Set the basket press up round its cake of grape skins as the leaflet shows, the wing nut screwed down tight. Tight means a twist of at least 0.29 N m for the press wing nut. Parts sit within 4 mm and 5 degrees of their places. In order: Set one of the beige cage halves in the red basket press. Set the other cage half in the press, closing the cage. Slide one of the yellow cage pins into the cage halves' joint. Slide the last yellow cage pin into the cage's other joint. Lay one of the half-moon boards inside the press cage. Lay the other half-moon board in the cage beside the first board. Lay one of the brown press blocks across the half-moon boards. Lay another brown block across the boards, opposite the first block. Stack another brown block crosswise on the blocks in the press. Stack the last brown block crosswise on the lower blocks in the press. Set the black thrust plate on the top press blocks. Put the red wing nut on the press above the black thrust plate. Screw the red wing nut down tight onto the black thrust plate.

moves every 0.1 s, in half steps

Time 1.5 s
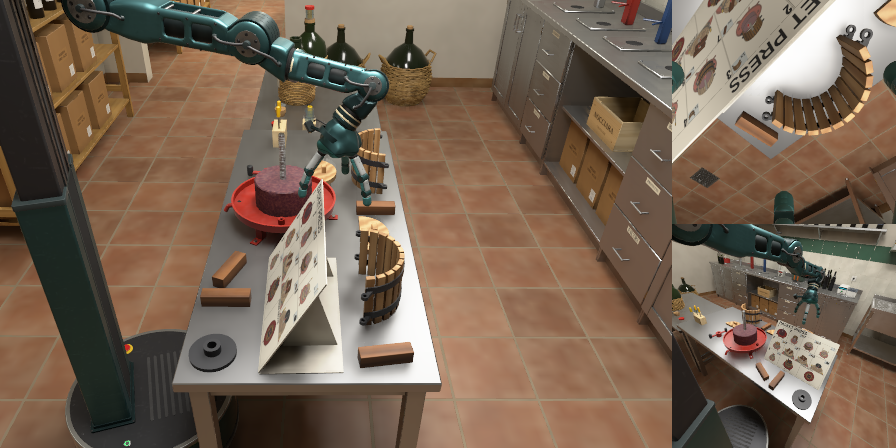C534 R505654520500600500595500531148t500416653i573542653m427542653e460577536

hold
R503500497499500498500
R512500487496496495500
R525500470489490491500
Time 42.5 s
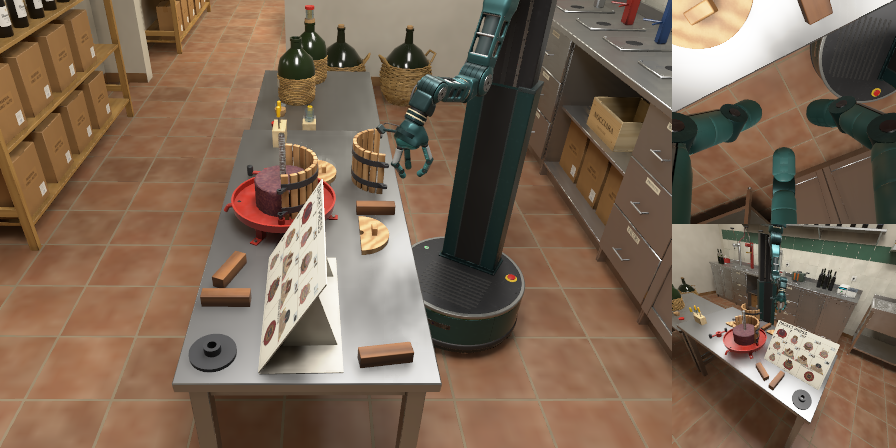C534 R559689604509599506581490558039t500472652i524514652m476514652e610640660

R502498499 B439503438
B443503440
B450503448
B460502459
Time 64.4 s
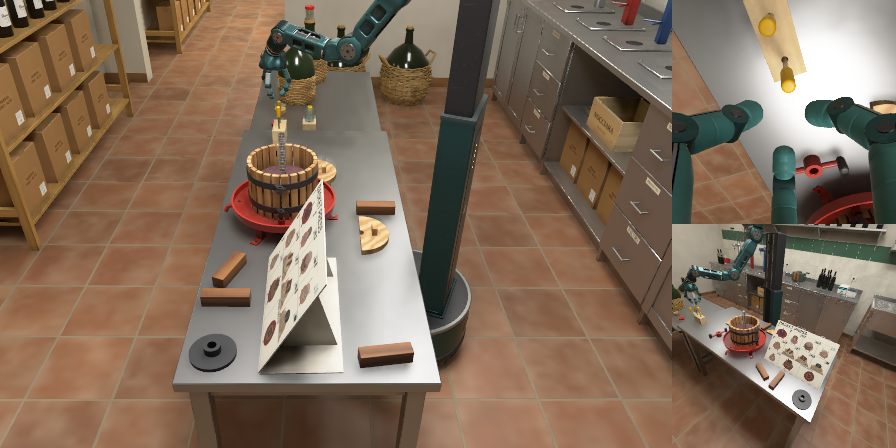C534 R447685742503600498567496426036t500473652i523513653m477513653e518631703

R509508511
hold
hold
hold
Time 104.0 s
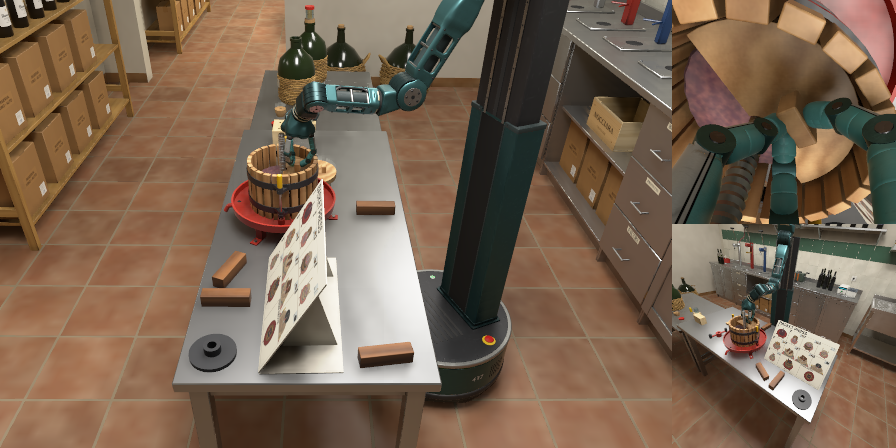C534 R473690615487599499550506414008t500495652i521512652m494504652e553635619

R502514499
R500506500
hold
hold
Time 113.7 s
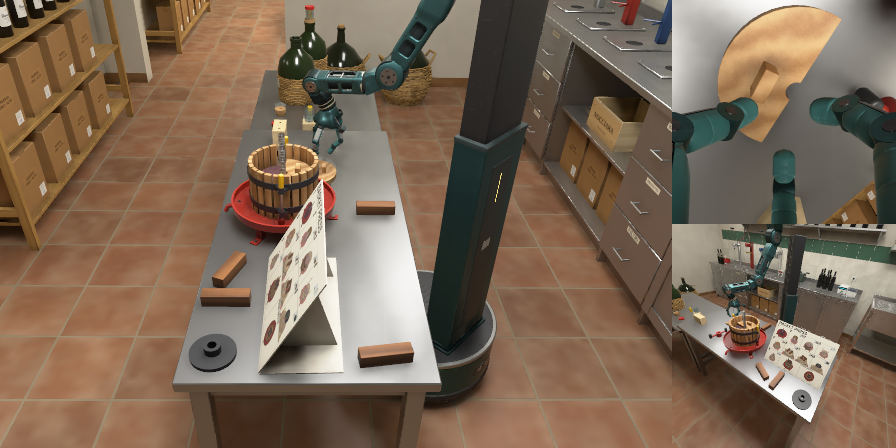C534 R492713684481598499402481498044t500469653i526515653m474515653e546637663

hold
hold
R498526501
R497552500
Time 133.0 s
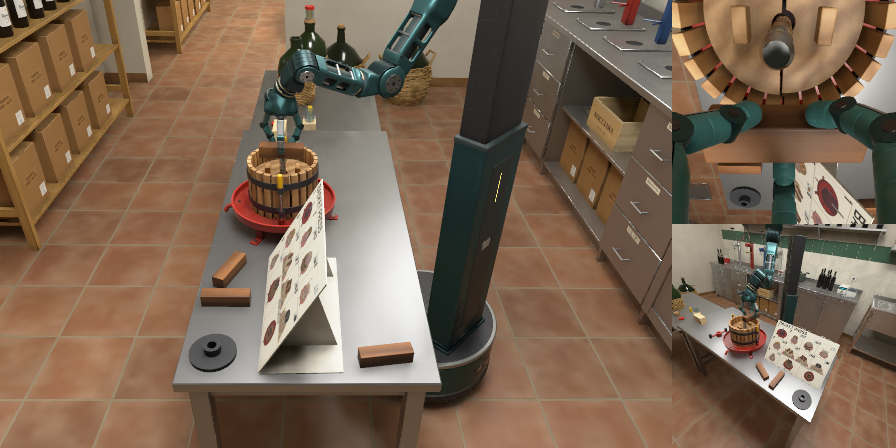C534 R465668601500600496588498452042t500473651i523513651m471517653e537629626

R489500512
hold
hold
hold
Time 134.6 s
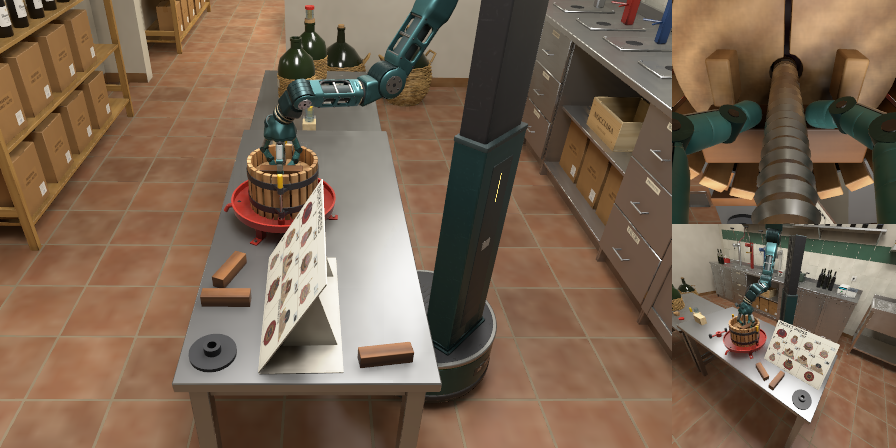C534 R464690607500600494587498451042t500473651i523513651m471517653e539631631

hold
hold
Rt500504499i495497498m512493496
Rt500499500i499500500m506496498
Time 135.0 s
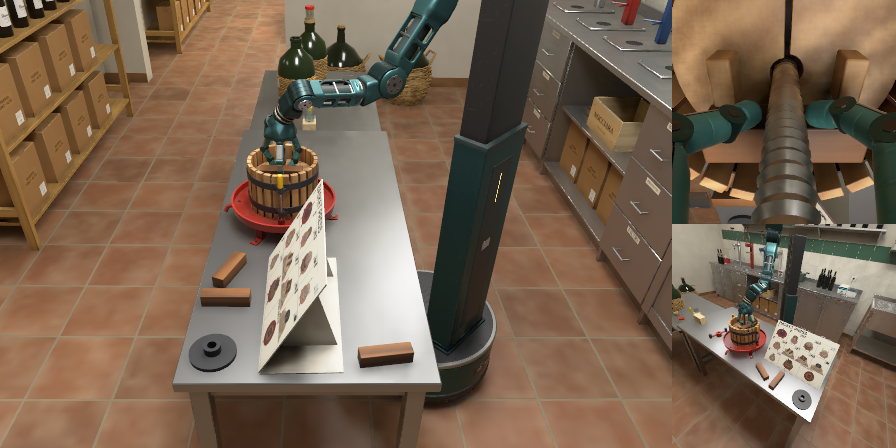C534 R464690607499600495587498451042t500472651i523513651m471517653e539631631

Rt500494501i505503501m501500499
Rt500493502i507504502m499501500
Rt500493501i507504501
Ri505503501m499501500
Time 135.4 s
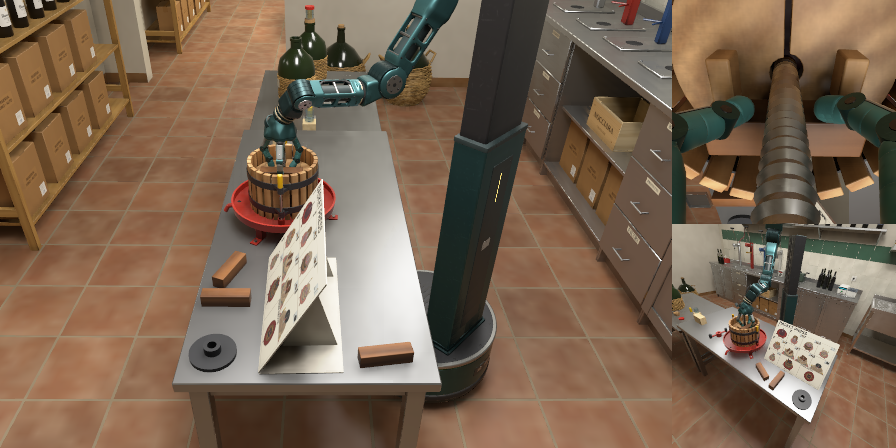C534 R464690607499600495587498451053t500466652i530517652m470517653e539631631

R501496502i502501500
R501480502
R500462500i499500500
R500446500t500501500
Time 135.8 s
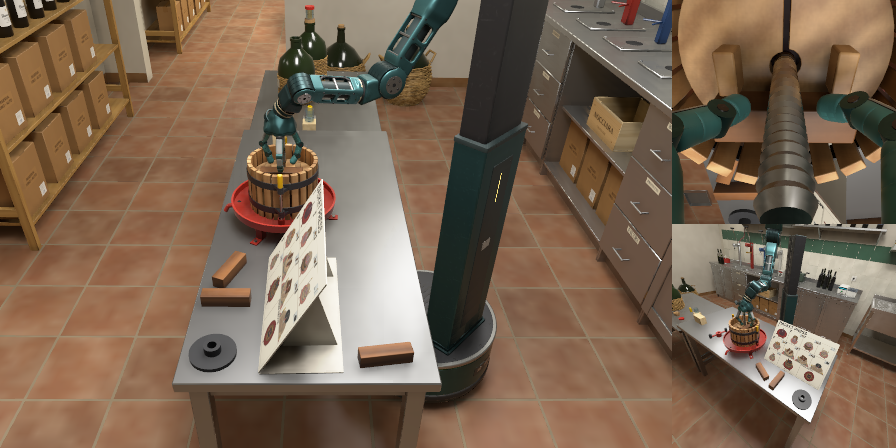C534 R464685607500600494587497451055t500464652i531518652m469518653e539631631

R502436499
R502432499
R500446500
R498474501
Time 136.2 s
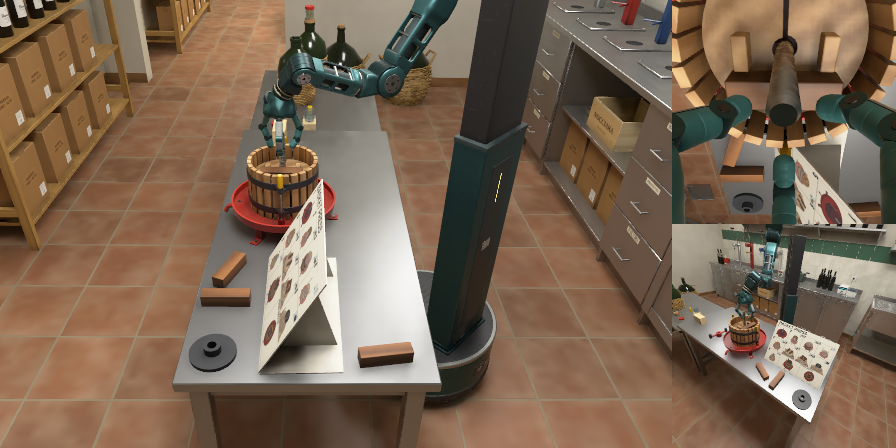C534 R464672607499600494587498451055t500465652i531518652m469518653e538630630

hold
R500500500
hold
R510502481500492503500t500494500i505503500m495503500
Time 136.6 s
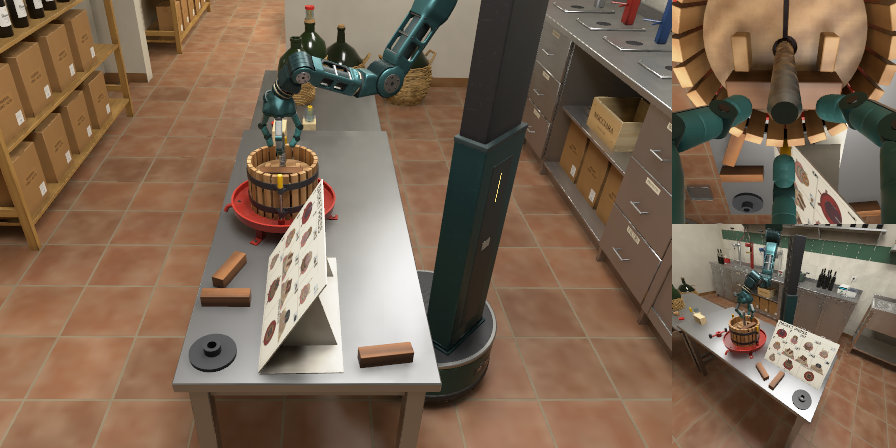C534 R464672606500600494588497452055t500464652i531518652m469518653e537630630

R524508452500476506500
R551514431498462507500
R580516424495456507500
R601524433495454504500
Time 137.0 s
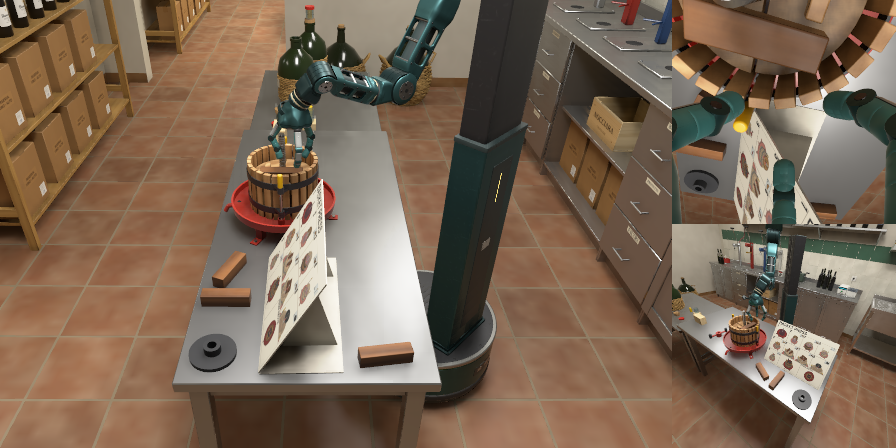C534 R477675592497600492598501478066t500459652i535520653m464521653e547635629

R606538444497456503500
R598558454500458500500
R585578457503462497500
R576590457505464496500
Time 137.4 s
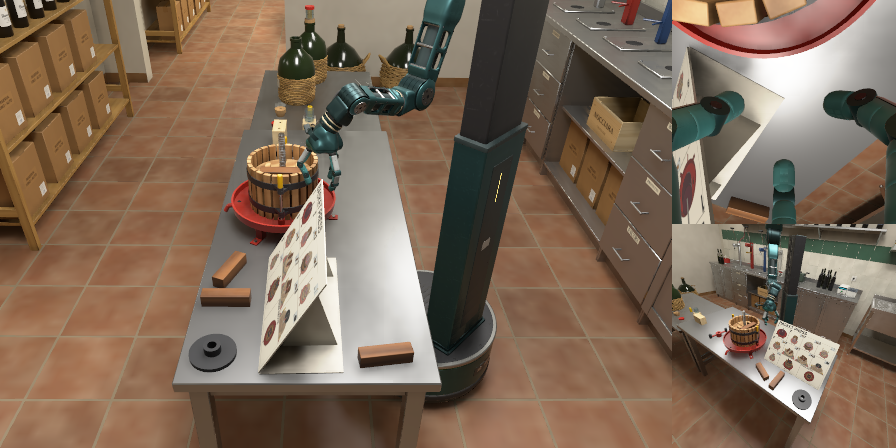C534 R498689581499600493600501508066t500459652i536521653m464521653e561641633

R574594457506464498500
R575592452506462498500
R580582446506460500500
R575570440504460502500
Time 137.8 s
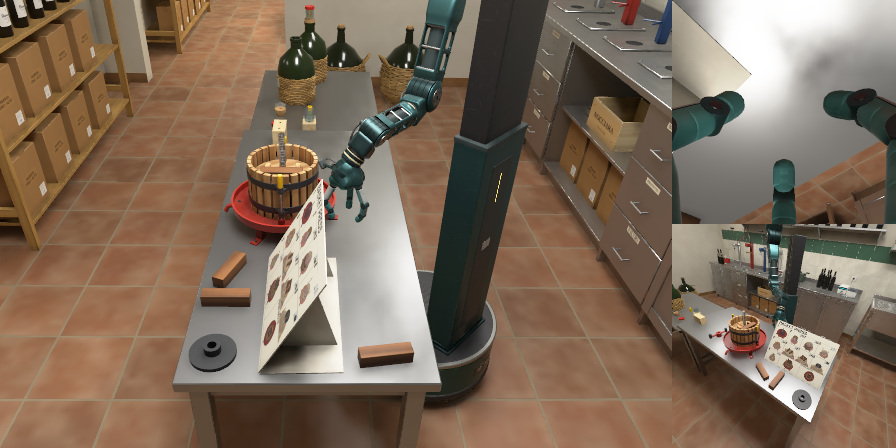C534 R514708570501600499593499537066t500459652i536521653m464521653e567642632

R561558439503462503500
R538538453503474503500
R516516478501488502500
hold
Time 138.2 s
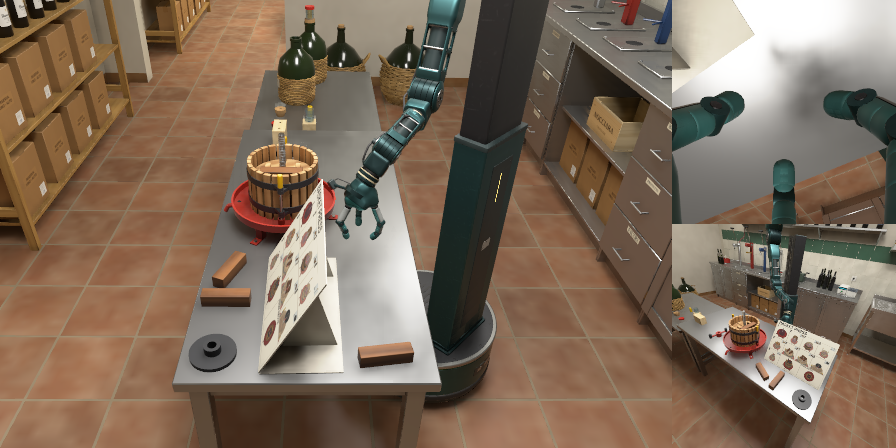C534 R521715563500600501586500551066t500459652i536521653m464521653e568641627

hold
hold
hold
B500500499
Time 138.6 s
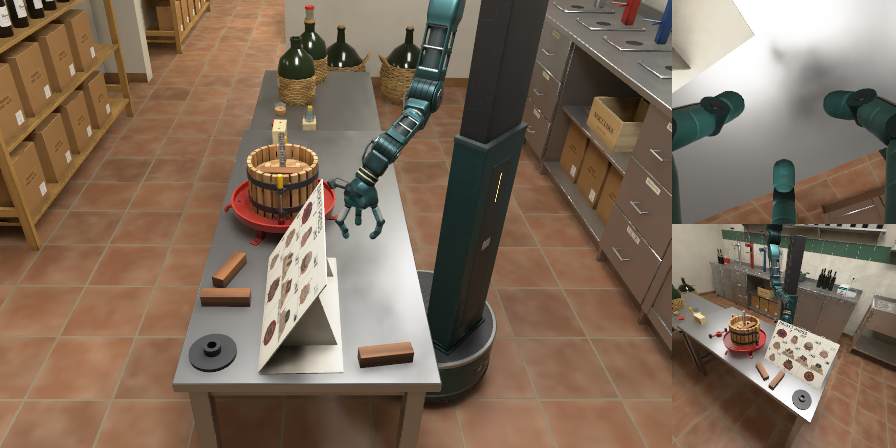C534 R521715563500600500586500551066t500459652i536521653m464521653e568641628

B496500496
B489500490
R502500499 B481500482
B473501475
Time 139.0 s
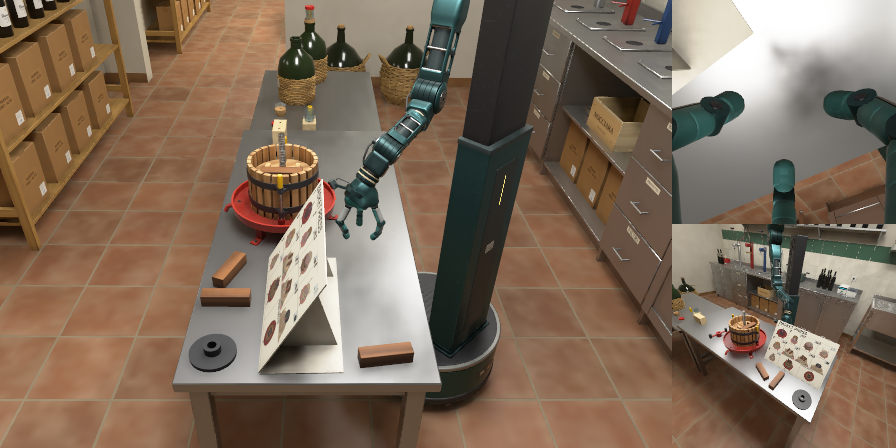C534 R522715562500600500588500548066t500459652i536521653m464521653e570641625

B465501468
B458501463
B452502457
R499500498 B446502450
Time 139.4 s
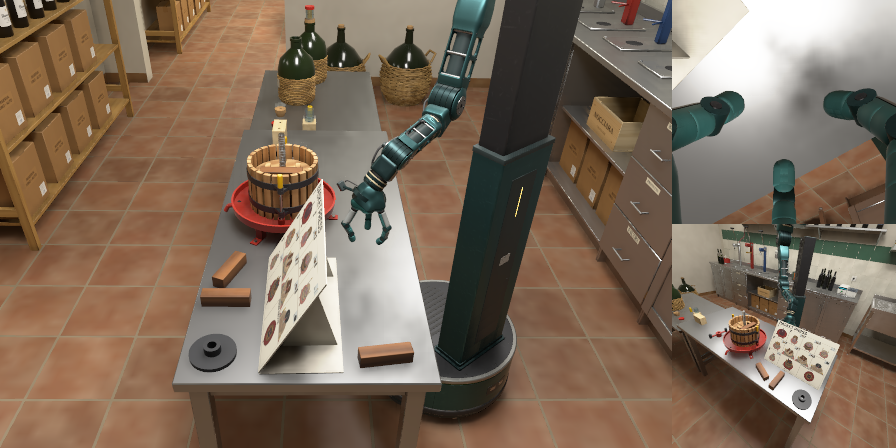C534 R527715557500600500593500537066t500459652i536521653m464521653e581641616

B440503446
R500500500 B436503442
B433504439
B431504437
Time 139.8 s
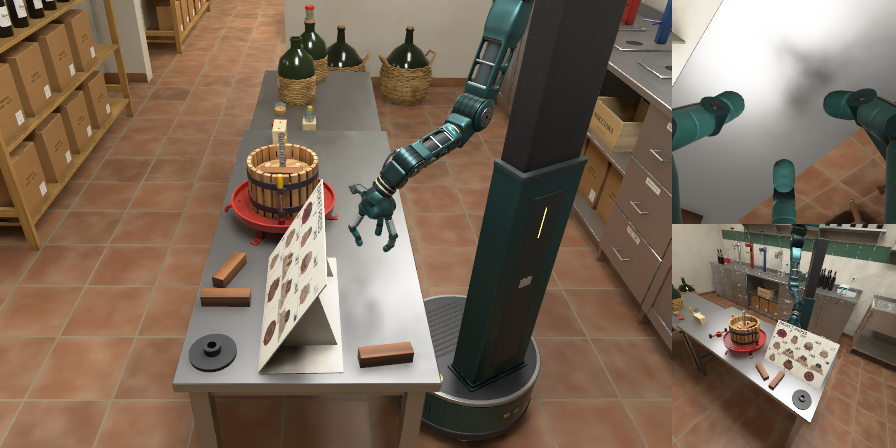C534 R531714551500600500598500522066t500459652i536521653m464521653e596641598

B429504436
B428504436
B429505435
B430505436
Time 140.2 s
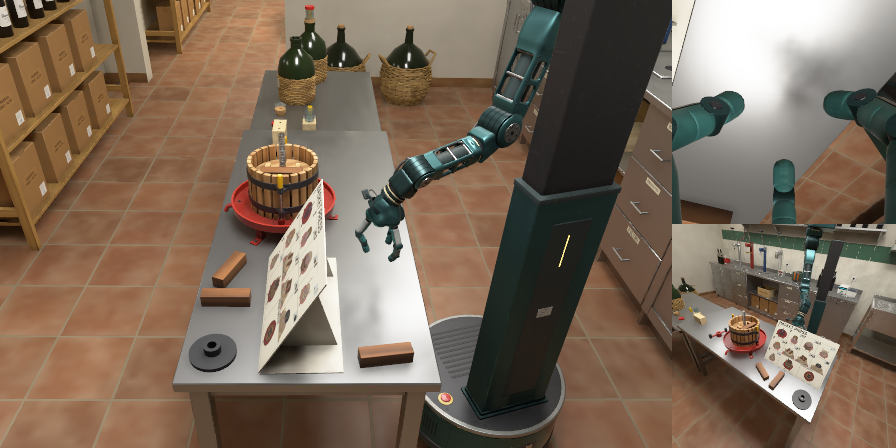C534 R536714541500600500600500500066t500459652i536521653m464521653e608641576

B432504440
B434504443
B438504444
B444503449
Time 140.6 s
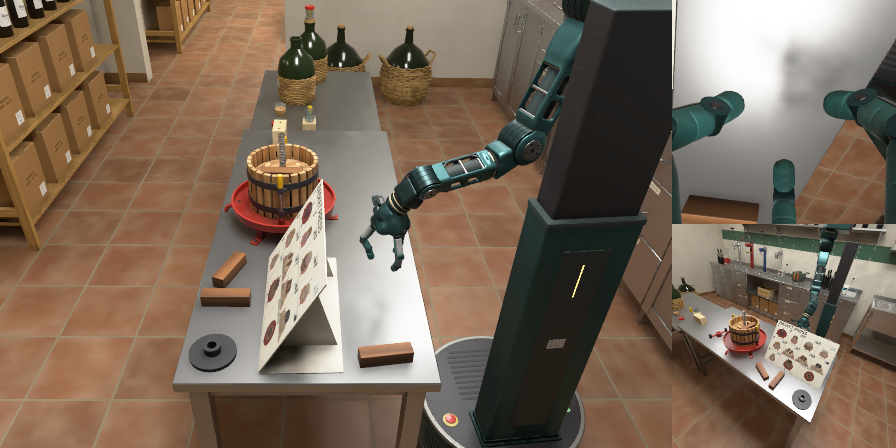C534 R539715532500600501598500482066t500459652i536521653m464521653e616641553

B449503456
B455502460
R498500501 B462502467
B469502473
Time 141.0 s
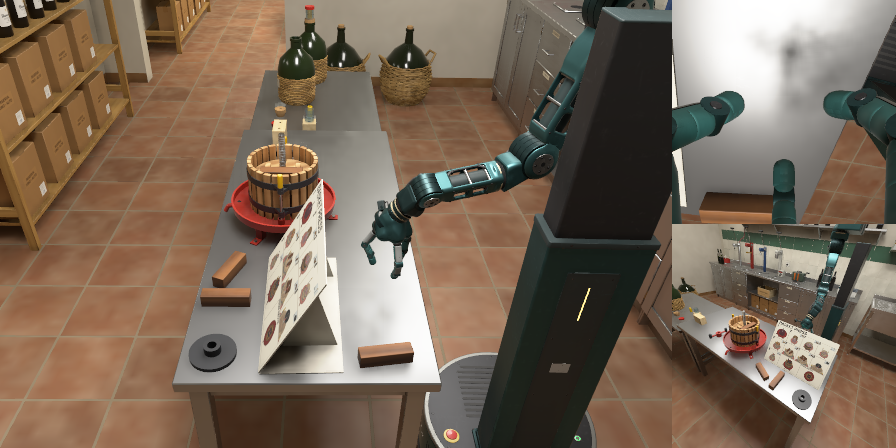C534 R539715526500600501596500471066t500459652i536521653m464521653e618641537

B476501480
B484501488
B493501494
R500500503 B494501497
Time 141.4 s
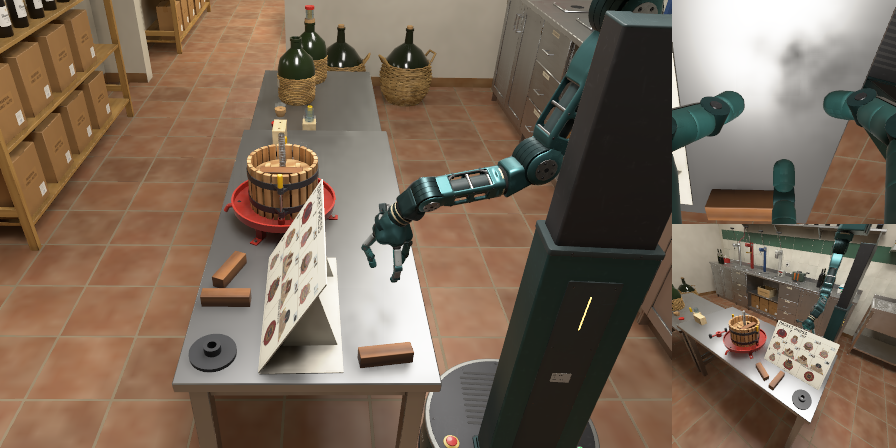C534 R539715523500600501595500468066t500459652i536521653m464521653e618641530

B485501497
B471501498
B458501502
B448500504
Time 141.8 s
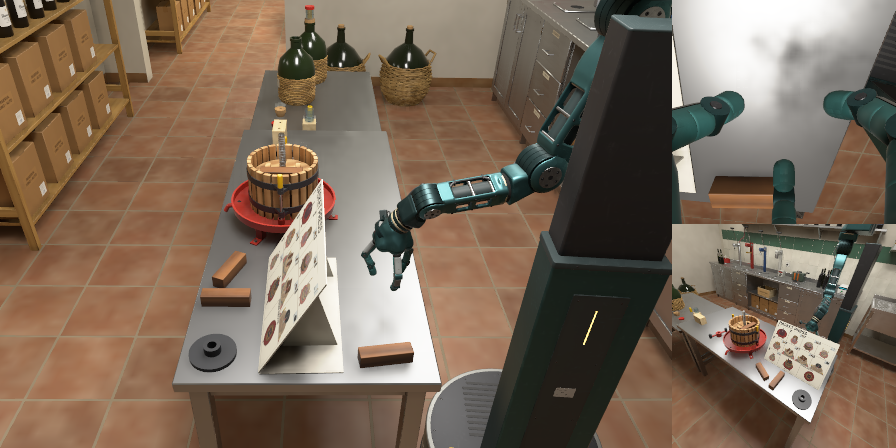C534 R538715512500600500594500467066t500459652i536521653m464521653e618641519

B441500504
B439500503
B439500502
B444500502
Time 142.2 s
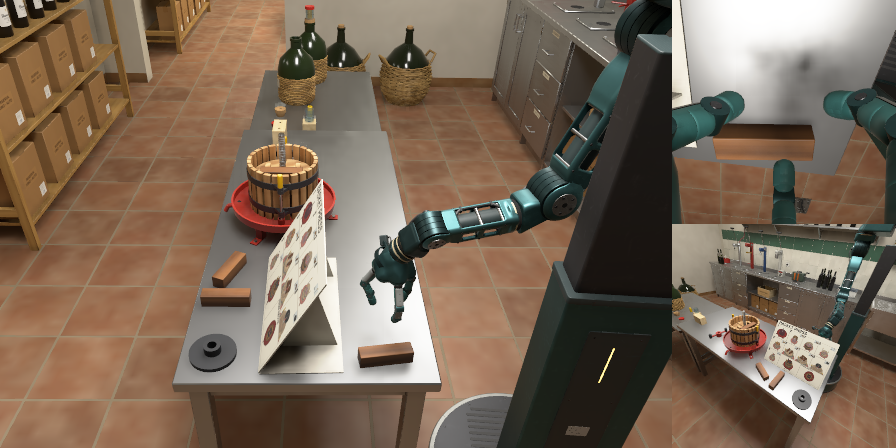C534 R537715485500600501594500467066t500459652i536521653m464521653e616641494

B451500502
B462499503
B475499503
B489499501
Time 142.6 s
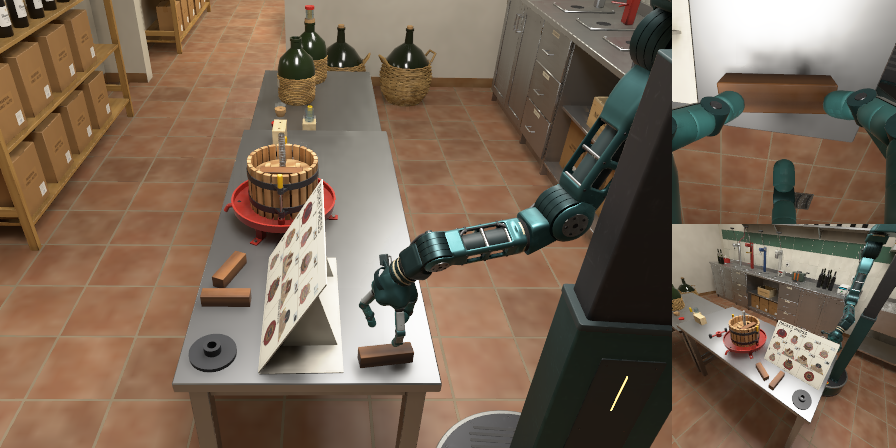C534 R535715469500600501594500467066t500459652i536521653m464521653e615641476

hold
hold
hold
hold
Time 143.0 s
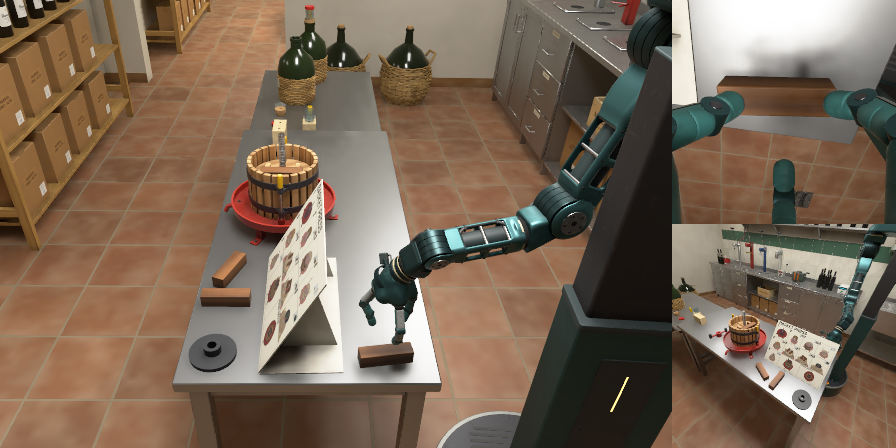C534 R536715471500600500594500467066t500459652i536521653m464521653e615641476

hold
hold
hold
hold
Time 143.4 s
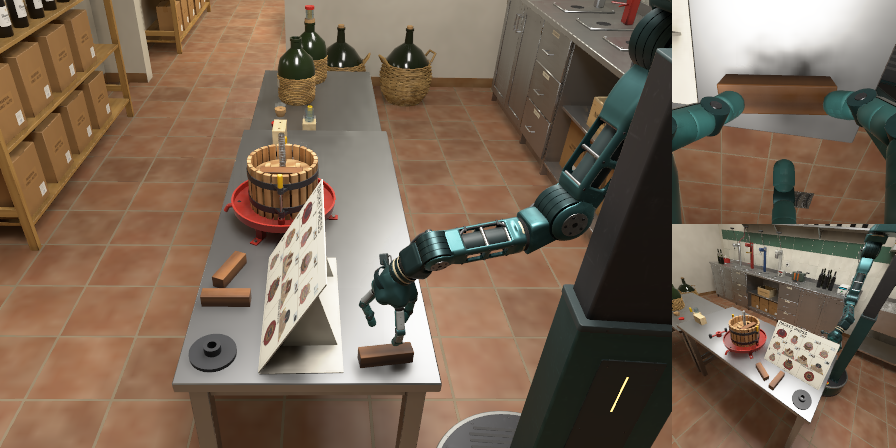C534 R536715470500600501594500467066t500459652i536521653m464521653e615641476

R495522504500502500500 B500500500
R491542502
R490550501500502500500
R493548501498502501500
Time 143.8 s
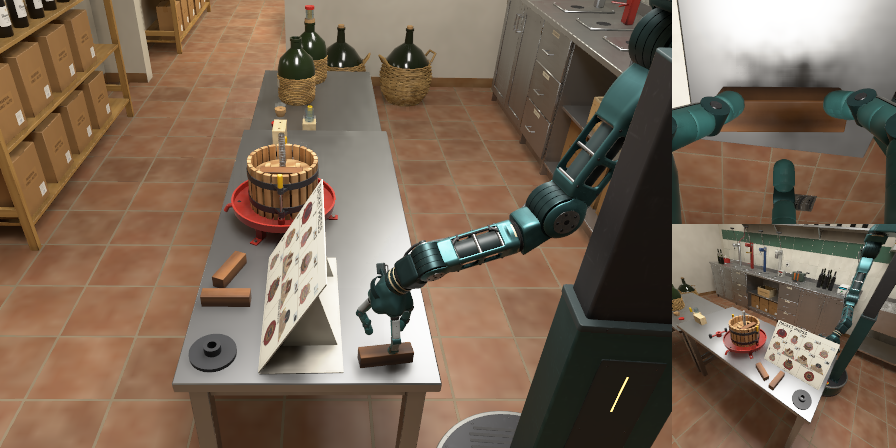C534 R534723471500600500594500465066t500459652i536521653m464521653e611639475

R497544503498502501500
R500538503
R500532503
R500524500
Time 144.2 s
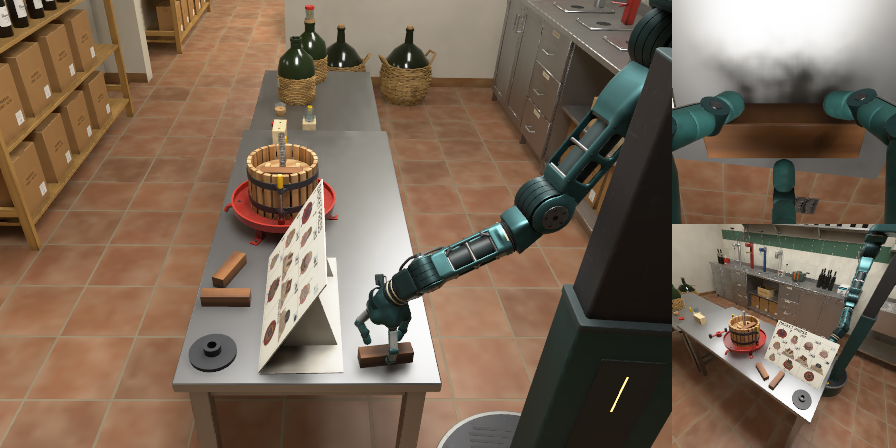C534 R534731471500600500594500465066t500459652i536521653m464521653e604636474

hold
R500504500
hold
R500500500t500502500i498499500m503498500
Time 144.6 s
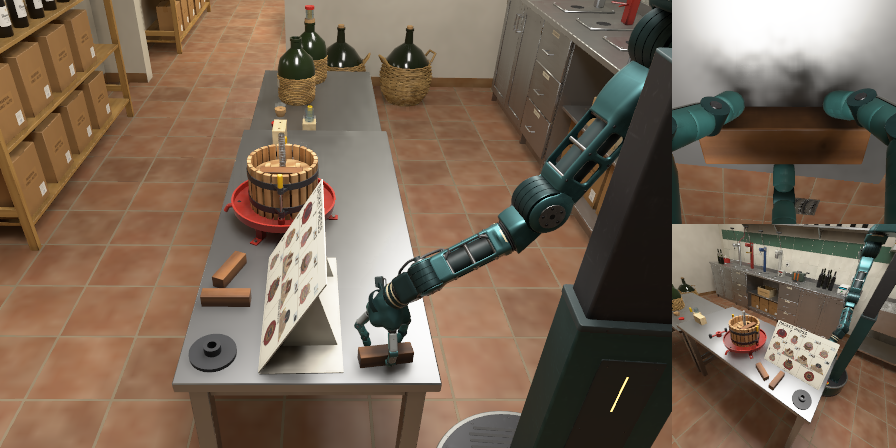C534 R534732471500600500594500465066t500459652i536521653m464521653e603635474

Rt500508500i493496500m508496500
Rt500512500i490494500m511494500
Rt500508500i493496500m507496500
Rt500500499i497498498m503498498
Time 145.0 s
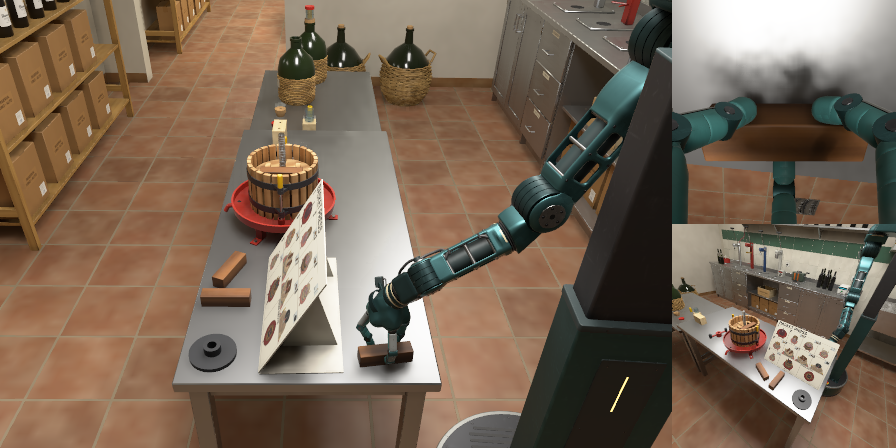C534 R534732471500600500594500465048t500468653i528516653m471517653e603635474

Rt500502498i495497497m507496496
R501498502t500505498i492496497m510494496
R500488500m509495497
R500478500t500504499
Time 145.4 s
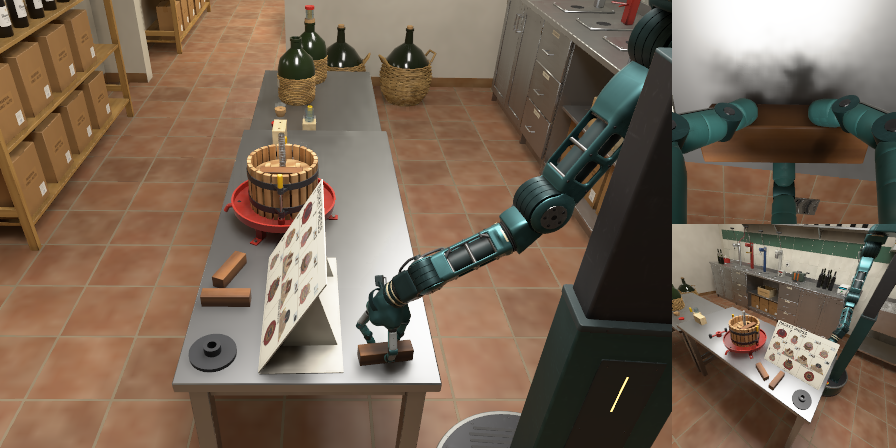C534 R534731471500600500594500465045t500470651i525514651m472516652e604636474

R500468500
R500460500
R500456500
R500456500
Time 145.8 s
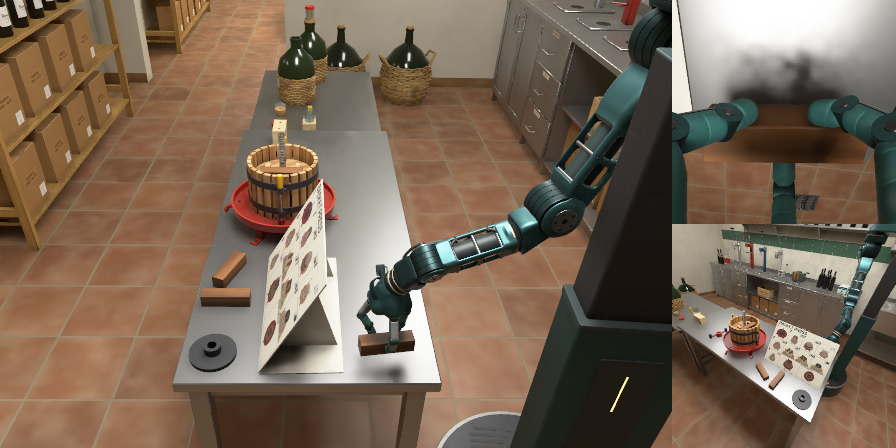C534 R534723471500600500594500465045t500470651i525514651m472516652e610639475

R500470500
hold
hold
hold
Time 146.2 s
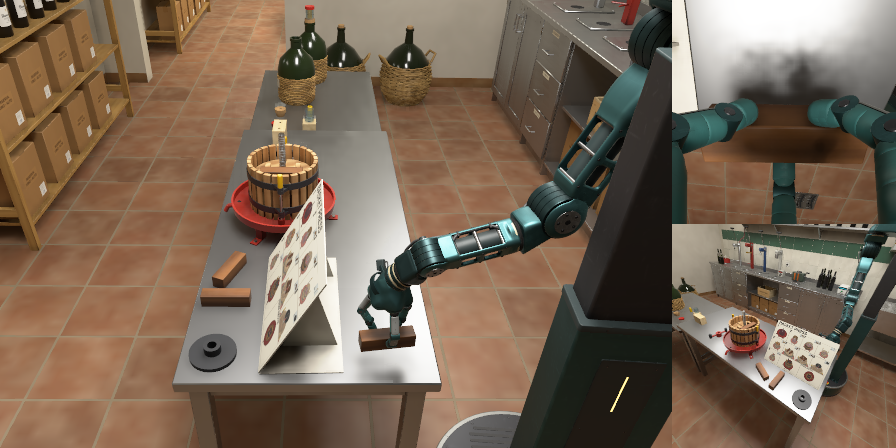C534 R534720471500600500594500465045t500470651i525514651m472516652e611639476

R494462502500506500500
R488422505502512499500
R485392508500514500500
R487380509499516498500
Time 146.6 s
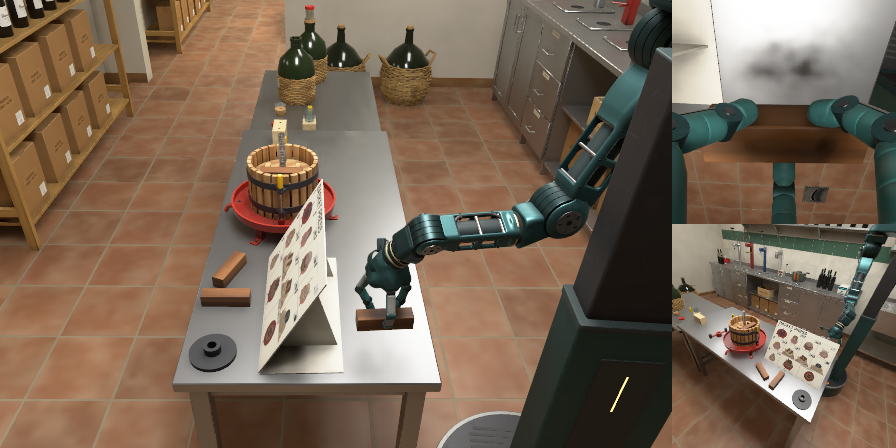C534 R531702472500600500590500457045t500470651i525514651m472516652e612640476

R488374511499516498500
R488370511497514500500
R491370511497514500500
R492372509498514501500
